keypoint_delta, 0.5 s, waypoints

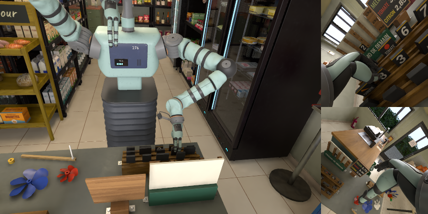R -140 161 657, 0 100 0, 14 0 -99, 81, tips 13 -10 103, 18 89 104, 3 90 105. L 105 632 656, 3 98 -21, -15 22 97, 8, tips 13 -29 104, 18 -49 106, 4 -49 105. Base. Camera 701, 3 53 85, 100 -5 0

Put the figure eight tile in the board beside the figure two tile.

R500500500499499500499500500 L499462499502499494500502508t501490497i500506497m500503498 B500500500
